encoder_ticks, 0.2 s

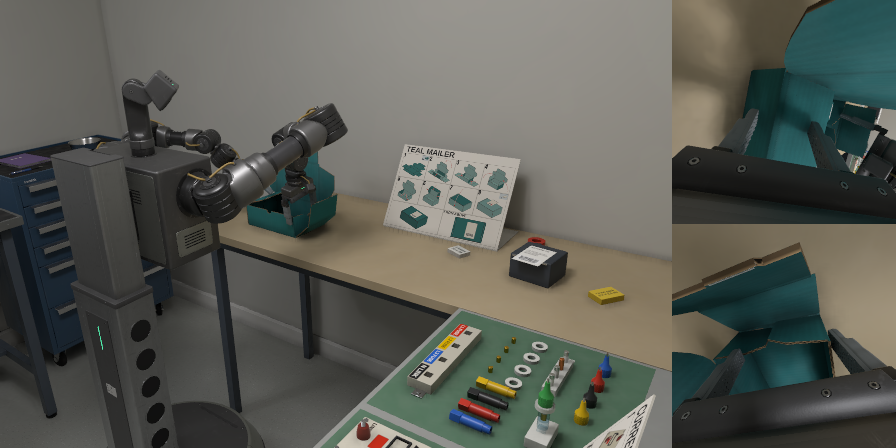R joints 113 17 -114 104 -64 6 92, 549 -118 924, 19 6 -98, -98 10 -18, 110. L joints 95 39 -99 105 -39 1 -18, 591 95 936, 30 -64 -71, -3 -75 66, 66. Torso joints 659. Base. Camera -850 -1338 1607, 74 57 -37, 60 -80 -3
3329,2243,746,3229,1324,2122,3091,110,3125,2489,923,3241,1606,2056,1845,66,659,0,0,2048

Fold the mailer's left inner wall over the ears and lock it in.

3316,2240,739,3204,1325,2147,3073,110,3161,2429,902,3248,1536,1986,1887,66,659,0,0,2048
